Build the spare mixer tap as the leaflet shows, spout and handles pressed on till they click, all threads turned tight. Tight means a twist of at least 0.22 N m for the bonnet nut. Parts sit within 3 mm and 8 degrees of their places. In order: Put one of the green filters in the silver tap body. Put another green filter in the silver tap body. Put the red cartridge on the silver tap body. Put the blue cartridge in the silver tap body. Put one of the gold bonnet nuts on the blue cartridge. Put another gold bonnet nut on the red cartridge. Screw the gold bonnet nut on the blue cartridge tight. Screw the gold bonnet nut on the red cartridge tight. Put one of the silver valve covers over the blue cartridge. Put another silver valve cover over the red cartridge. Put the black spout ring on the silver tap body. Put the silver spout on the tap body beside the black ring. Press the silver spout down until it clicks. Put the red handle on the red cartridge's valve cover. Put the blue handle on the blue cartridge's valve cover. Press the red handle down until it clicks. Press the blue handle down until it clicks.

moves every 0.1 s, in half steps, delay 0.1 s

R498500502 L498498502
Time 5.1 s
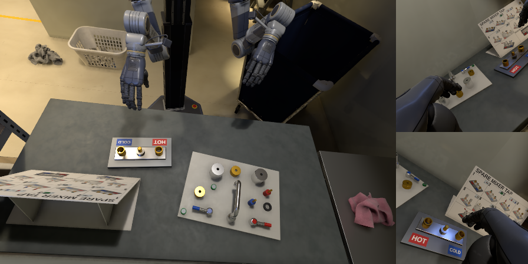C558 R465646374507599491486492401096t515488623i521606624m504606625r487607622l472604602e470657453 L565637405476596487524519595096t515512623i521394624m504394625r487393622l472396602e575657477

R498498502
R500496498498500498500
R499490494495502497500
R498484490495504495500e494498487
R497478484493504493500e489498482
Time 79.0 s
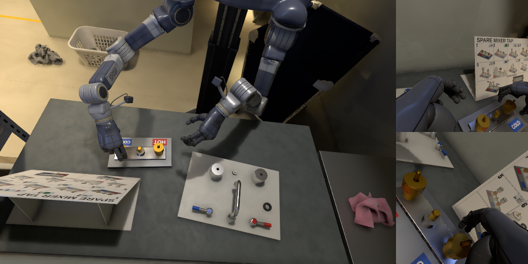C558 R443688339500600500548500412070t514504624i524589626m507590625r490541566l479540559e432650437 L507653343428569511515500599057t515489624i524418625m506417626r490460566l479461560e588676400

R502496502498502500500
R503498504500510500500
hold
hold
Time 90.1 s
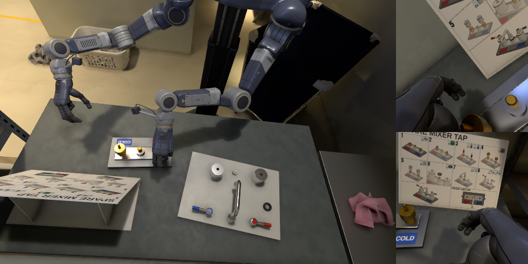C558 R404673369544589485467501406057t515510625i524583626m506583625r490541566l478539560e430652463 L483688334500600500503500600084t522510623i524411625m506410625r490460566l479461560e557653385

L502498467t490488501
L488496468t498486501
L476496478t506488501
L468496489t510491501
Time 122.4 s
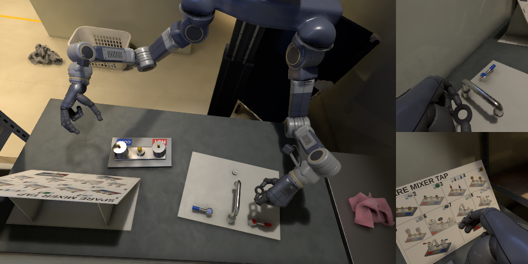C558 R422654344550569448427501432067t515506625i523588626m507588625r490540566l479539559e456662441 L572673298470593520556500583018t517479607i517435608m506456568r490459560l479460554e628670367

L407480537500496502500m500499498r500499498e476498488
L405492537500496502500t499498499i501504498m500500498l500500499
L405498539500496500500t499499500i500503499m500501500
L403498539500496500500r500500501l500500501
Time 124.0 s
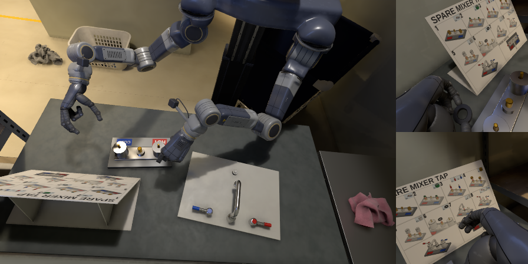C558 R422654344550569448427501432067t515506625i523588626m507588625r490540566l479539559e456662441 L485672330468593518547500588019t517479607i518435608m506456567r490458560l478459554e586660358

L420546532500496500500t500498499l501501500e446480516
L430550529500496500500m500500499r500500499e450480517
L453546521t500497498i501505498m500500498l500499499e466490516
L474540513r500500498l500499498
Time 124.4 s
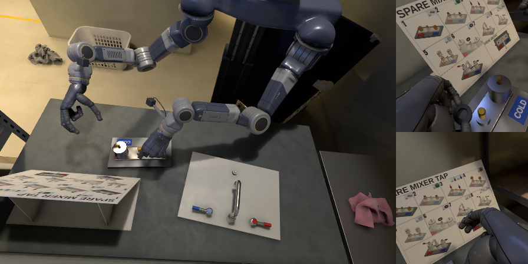C558 R422654344550569448427501432067t515506625i523588626m507588625r490540566l479539559e456662441 L468682337467593517545499589018t517478607i517435608m506456567r490458559l479460554e574655362

L493522505t499498499i501504498
Lt499500499i501503499r500500499l501500500
Lm500500501r500500501
Li500504498m500500502r500500502l500501502
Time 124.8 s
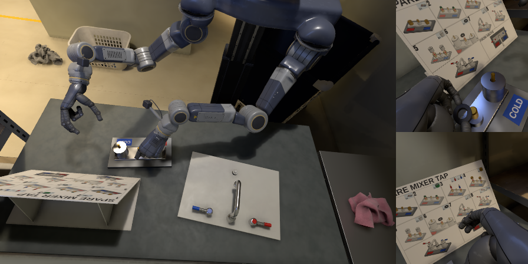C558 R422654344550569448427501432067t515506625i523588626m507588625r490540566l479539559e456662441 L466687338467593517545500589019t517478607i518435608m506456566r490458558l479459553e572656364

hold
hold
L491500504
L481502507498498500500
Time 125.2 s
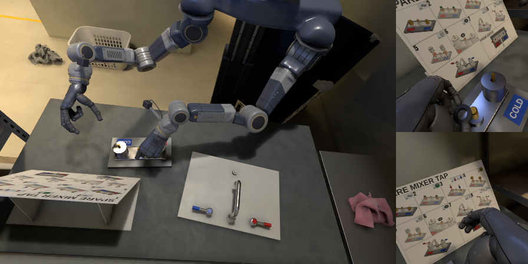C558 R422654344550569448427501432067t515506625i523588626m507588625r490540566l479539559e456662441 L466687338467593517545500590019t517479606i517435608m506456567r490458560l478460555e572656364

L479500510
L483500509
L492504503
L500508502
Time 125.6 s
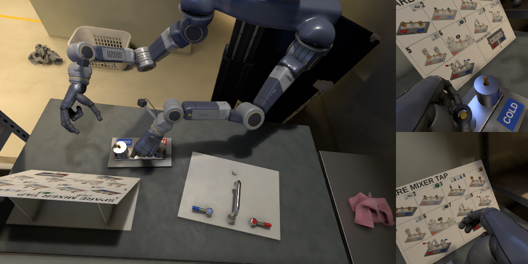C558 R422654345550569448427501432067t515506625i523588626m507588625r490540566l479539559e456662441 L461687340467593516544500590019t517479606i517435608m506456567r490458560l478460555e568653365

L504514501
L502516502
L502518502
L502518502
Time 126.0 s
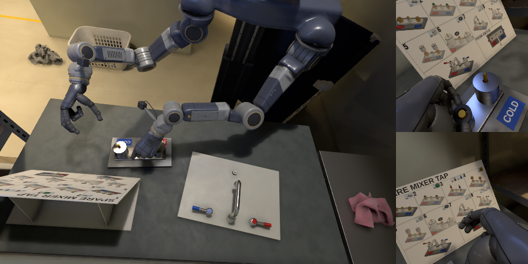C558 R422654344550569448427501431067t515506625i523588626m507588625r490540566l479539559e456662441 L461691339467593516544501590019t517479606i517435608m506456567r490458560l478460555e568654366

L502518502
L504514501
L504508501
hold
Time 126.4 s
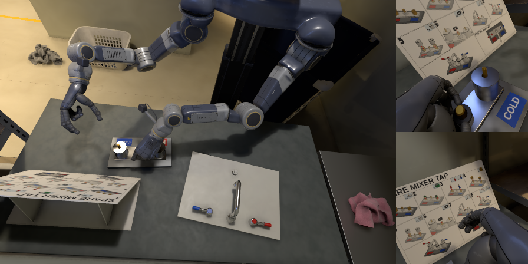C558 R422654344550569448427501432067t515506625i523588626m507588625r490540566l479539559e456662441 L461695339467593516544500590019t517479606i517435608m506456567r490458560l478460555e568655367

L502500502
hold
Li501502499
L502498502i500501500
L502496502t500501500i500499500
L502494502t500503500i500498500
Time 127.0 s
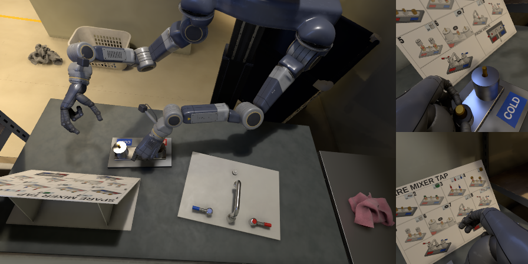C558 R422654344550569448427501431067t515506625i523588626m507588625r490540566l479539559e456662441 L461695339467593516544500590019t517479606i518435608m506456567r490458560l478460555e568655367

L502488502t498504501i499497500
L502472502t499505501i499496500
L502454502i498491499m500501503r500500502l500500502
L502440502t500500499i499492500m500501505r500502503l500501504
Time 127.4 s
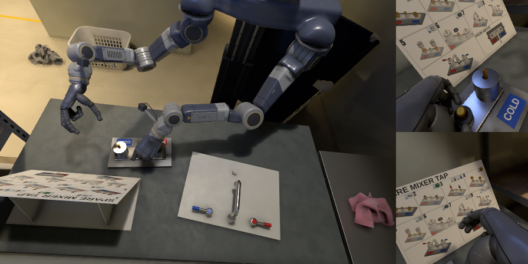C558 R422654344550569448427501432067t515506625i523588626m507588625r490540566l479539559e456662441 L461692339467593516544501590025t516483607i517432608m506456567r490458560l478460555e568654367

L506434499t500498499m500501505r500502504
L522438488i500498500m500500504l501501503e508484478
L544448476502502502500r500500502
L568466460503504504500r500500502
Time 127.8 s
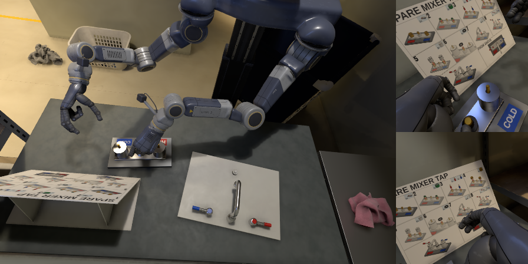C558 R422654345550569448427501431067t515506625i523588626m507588625r490540566l479539559e456662441 L463679338467593515544501590028t516483606i516424608m506457573r490460564l478461558e568651363

L584484449503504506500
L588494446505504507500
L588494446505504507500
L582494449503504506500
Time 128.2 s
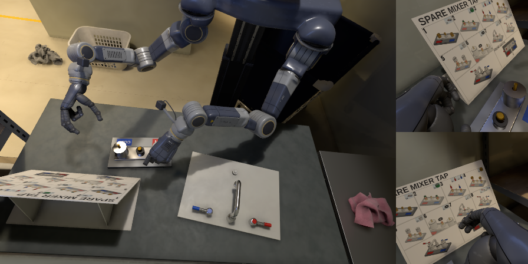C558 R422654344550569448427501431067t515506625i523588626m507588625r490540566l479539559e456662441 L479674328463591519546500589028t516482606i516424608m506457574r490460566l479461559e582657359

L573494455503504506500e553514491
L555496468503504504500
L537496479502502502500
L519498491
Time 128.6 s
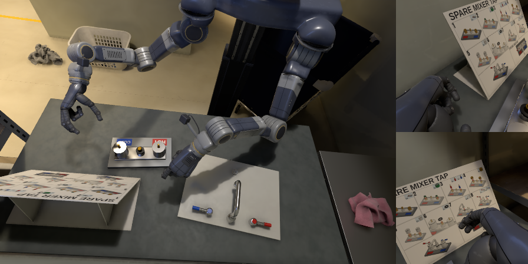C558 R422654344550569448427501431067t515506625i523588626m507588625r490540566l479539559e456662441 L494673318460589522549500587028t516482606i516424607m506457574r490460566l479461559e594662357

hold
hold
hold
hold
Lt501502504i500497506m500500505
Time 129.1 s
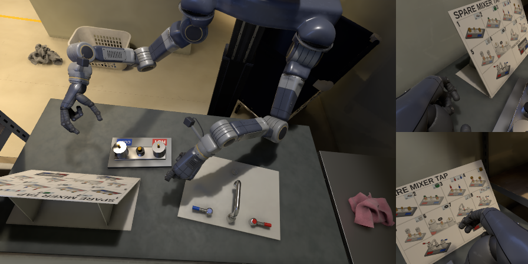C558 R422654345550569448427501432067t515506625i523588626m507588625r490540566l479539559e456662441 L496673316460589523549499587028t516482606i516424607m506457574r490460566l479461559e595662357

Lt503509512i501487514m499496522
Lt501519517i502477517m499473544
Lt498525513i504476510m500448545
Lt498520505i506488503m501443528
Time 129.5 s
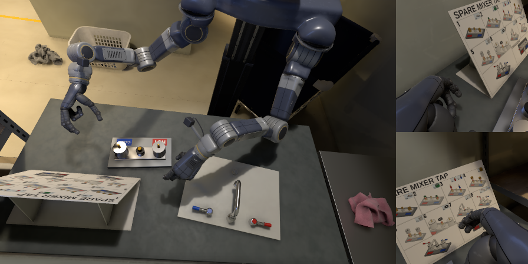C558 R422654344550569448427501431067t515506625i523588626m507588625r490540566l479539559e456662441 L496673316460589523549499587056t518495621i517404625m505445608r490460566l479461559e595662357

Lt498512500i506494499m501462508
Lt499505499m501481500
hold
hold
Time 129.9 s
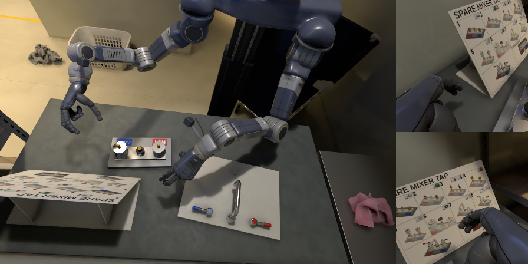C558 R422654344550569448427501432067t515506625i523588626m507588625r490540566l479539559e456662441 L496673316460589523549499587096t515512623i524395624m506395625r490460566l479461559e595662357

L522488488500502502500t500496501i500507501m500505500
L544476474503504504500t500488501i500516501m500512500
L566472460503504506500t500484501m500512500
L581474451503504508500t500487500i500512500m500512500
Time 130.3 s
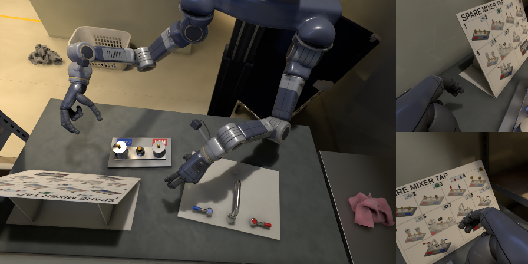C558 R422654345550569448427501432067t515506625i523588626m507588625r490540566l479539559e456662441 L502670312459588525550499586086t515505624i524406626m506402625r490460566l479461559e597662357

L588482446503504508500t500488500i500512500m500512500
L590492444503504506500t500486500i500513500m500512500
L590498444505504505500t500493500i500506500m500512500
L590498445505504505500t500495500i500505500m500505500
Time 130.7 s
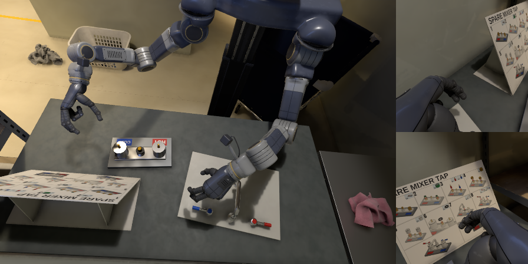C558 R422654344550569448427501431067t515506625i523588626m507588625r490540566l479539559e456662441 L521667300456585528553500585055t515488624i524421625m506416625r490460566l479461559e606662355

L592498445503504508500t500497500m500505500e538488487
L591500443503504508500m500503500
L591502443503504506500t500501500m500501500
L588506446503504506500t500496500i500503500m500503500r500499499l500499499
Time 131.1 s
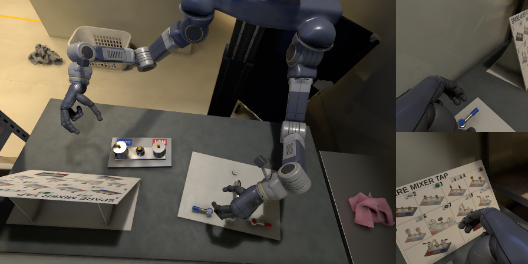C558 R422654344550569448427501432067t515506625i523588626m507588625r490540566l479539559e456662441 L540667287452582532556500583047t515484624i524423625m506422625r490460566l479461559e614660353

L582526449503504506500t500498500i500501500m500501500r500499500l500499500
L575546452503504506500t500496500i500502500m500502500
L560560463503504506500t499500500i500499500r500500501l500500501
L543568476503504504500
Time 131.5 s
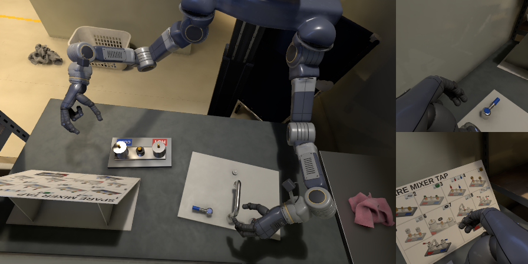C558 R422654344550569448427501432067t515506625i523588626m507588625r490540566l479539559e456662441 L557674276450578536558500581043t515482624i524425625m506424625r490459565l479460559e618656350

L524568488t500501500
L509560496i500499500m500499500
L504550501
L503538504
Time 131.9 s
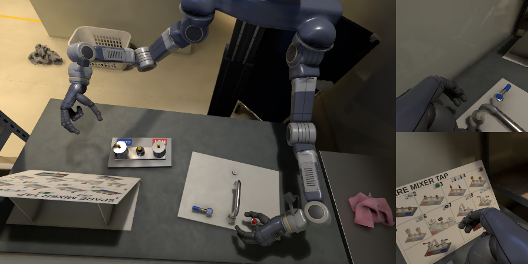C558 R422654344550569448427501432067t515506625i523588626m507588625r490540566l479539559e456662441 L562688273449577538560500580044t515483624i524424625m506424625r490460566l479461560e618655349

L500520502
hold
hold
hold
L492506510500502500500
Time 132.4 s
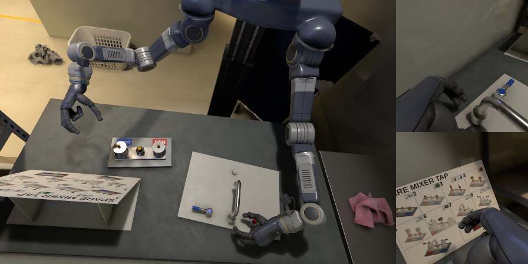C558 R422654344550569448427501432067t515506625i523588626m507588625r490540566l479539559e456662441 L562692273449578538560500580044t515483624i524424625m506423625r490460566l479461560e617656350

L480514516500504500500
L477516518498504500500
L480514516498504500500
L482512515
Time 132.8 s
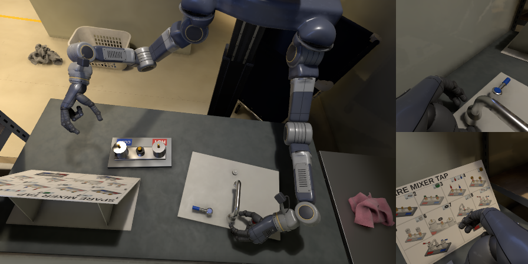C558 R422654344550569448427501432067t515506625i523588626m507588625r490540566l479539559e456662441 L558695275450578538561500579044t515483624i524424625m506423625r490460566l479461560e616657351

L486508515
L494504509
hold
hold
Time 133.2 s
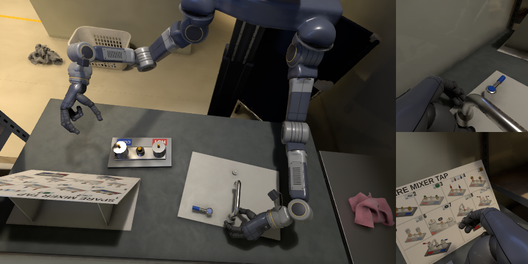C558 R422654344550569448427501431067t515506625i523588626m507588625r490540566l479539559e456662441 L555697278451578539562500578044t515483624i524424625m506423625r490460566l479461560e615659352

Lt500496500i500504500m500504500
Lt500495500i500505500m500505500
Lt500495500i500505500m500505500
Lt500495500i500505500m500505500
Lt500496500i500505500m500505500
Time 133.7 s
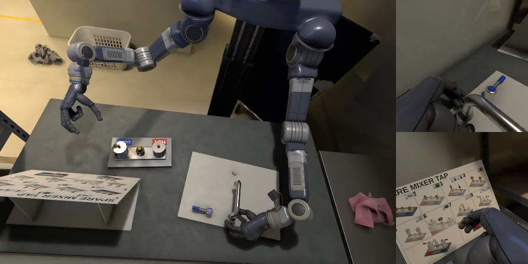C558 R422654344550569448427501432067t515506625i523588626m507588625r490540566l479539559e456662441 L555697278451578539562500578035t515478624i524429625m506428625r490460566l479461560e615659352

Lt500496500i500505500m500505500
Lt500496500i500505500m500505500
Lt500498500i500505500m500505500
Lt500501500i500506500m500500499
L503500504t501486496i499506498m500506497r500500499l500500499
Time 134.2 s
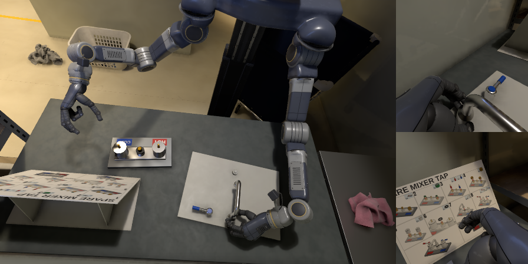C558 R422654344550569448427501432067t515506625i523588626m507588625r490540566l479539559e456662441 L555697277451578539562501578026t515476625i524435626m506434626r490460566l479461560e615659352

Lt502472491i498511496m499512495r500500497l500500497
Lt504462484i497516493m499517493l501500497
L502494502t504465486i497517494m499517493r500500497
L502474502t504465485i497518493m500518492r500500497l501499498
L500450502t505466486l501500498e511492494
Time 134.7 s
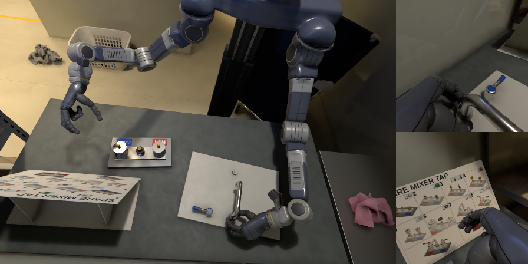C558 R422654345550569448427501432067t515506625i523588626m507588625r490540566l479539559e456662441 L555697278451578539562500578022t515472624i523436625m506434625r490460563l479461557e615660353

L493430507500498500500m499518493r500500497l500500498
L482418515502496502500i498517494r500500497l500500498
L462416529504496501500
L444420540504494499500t506465485r500499497l500499498
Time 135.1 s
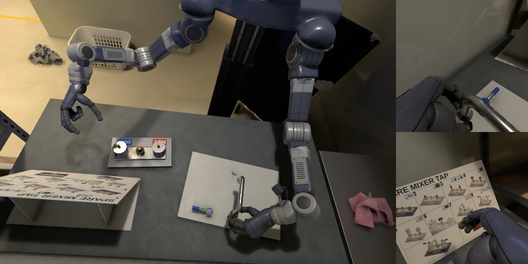C558 R422654344550569448427501431067t515506625i523588626m507588625r490540566l479539559e456662441 L553683279450578538561500579022t514473624i523437625m505434625r491460560l479460554e617659352

L431434549504492499500
L423450556504492499500
L417470561504492499500r499499499l500499498
L413486562504492501500
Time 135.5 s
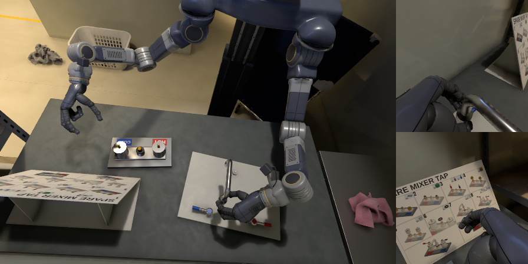C558 R422654344550569448427501431067t515506625i523588626m507588625r490540566l479539559e456662441 L538669289449577537556498582022t514472624i523436625m505434625r491459557l479459552e613662354

L412496562504492501500e472510513
L413496562504492501500r500498499e471506509
L413498562504492501500
L412498564504492499500
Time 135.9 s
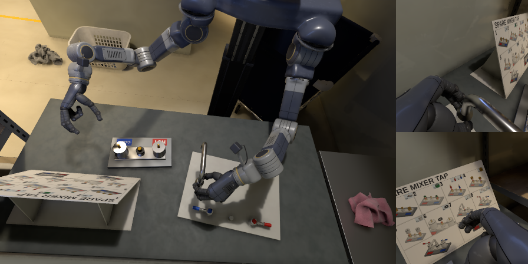C558 R422654344550569448427501431067t515506625i523588626m507588625r490540566l479539559e456662441 L518667303446576536551496586022t514472624i523436625m505434625r490458556l478458551e607664358

L412498564504492499500
L413498562504492501500
L413498562504492501500
L413498562504492499500
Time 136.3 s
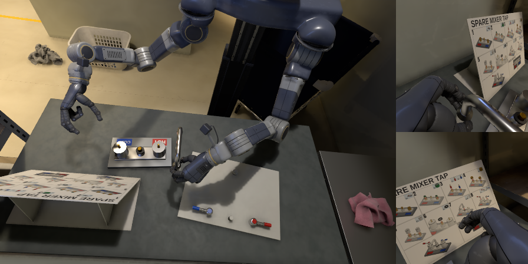C558 R422654344550569448427501432067t515506625i523588626m507588625r490540566l479539559e456662441 L498668317444576535546493589022t514472624i523436625m505434625r490457556l478458551e598665360

L413504562504492499500
L415512562504492501500e448486507
L419524559504492501500e451488511
L428532553504492501500e454490516
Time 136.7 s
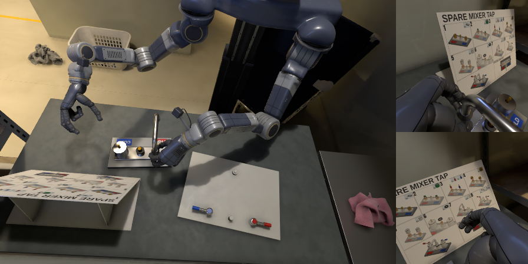C558 R422654344550569448427501432067t515506625i523588626m507588625r490540566l479539559e456662441 L478669330443575534541490591022t514472624i523436625m505434625r490457556l478458551e586662362

L448536538
L471536521
L491520508
L500504502500500500500
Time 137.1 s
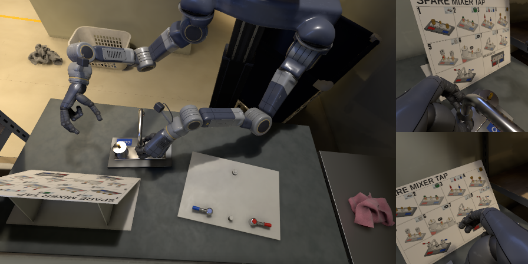C558 R422654345550569448427501432067t515506625i523588626m507588625r490540566l479539559e456662441 L465677339442574533538489592022t515472624i523436625m505434625r490457556l478458551e579661365

hold
hold
L497500505498500498500
L491504508497502496500
